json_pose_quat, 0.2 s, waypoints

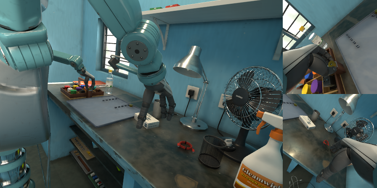R 302 -500 206, 0 0 -100, 100 0 0, 96, tips 15 -12 123, 21 106 124, 4 106 125. L 500 302 84, 0 0 -100, -98 -21 0, 18, tips 16 -31 124, 22 -66 125, 4 -64 125. Base. Camera -11 -728 376, 71 66 -25, 70 -70 13
{"right": {"position": [0.302, -0.500, 0.206], "rotation": [0.000, -0.707, -0.707, 0.000], "gripper": 0.096, "thumb": [0.015, -0.012, 0.123], "index": [0.021, 0.106, 0.124], "middle": [0.004, 0.106, 0.125]}, "left": {"position": [0.500, 0.302, 0.084], "rotation": [0.002, -0.778, 0.628, 0.000], "gripper": 0.018, "thumb": [0.016, -0.031, 0.124], "index": [0.022, -0.066, 0.125], "middle": [0.004, -0.064, 0.125]}, "base": [0.000, 0.000, 0.000]}

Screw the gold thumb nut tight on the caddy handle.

{"left": {"position": [0.500, 0.302, 0.085], "rotation": [0.002, -0.764, 0.646, 0.000], "gripper": 0.003, "thumb": [0.017, -0.045, 0.120], "index": [0.021, -0.056, 0.122], "middle": [0.004, -0.059, 0.123]}}
